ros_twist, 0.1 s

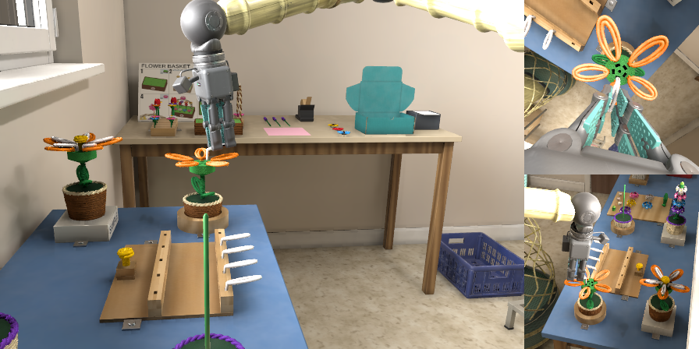R 704 -356 182, -13 -7 -99, 53 -85 -1, 11. Camera 516 585 377, 10 -96 -27, -99 -11 2

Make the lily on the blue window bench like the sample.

twist: {linear: {x: 0.001, y: 0.004, z: -0.005}, angular: {x: -0.01, y: 0.09, z: 0.00}}
gripper: {position: 0.000}
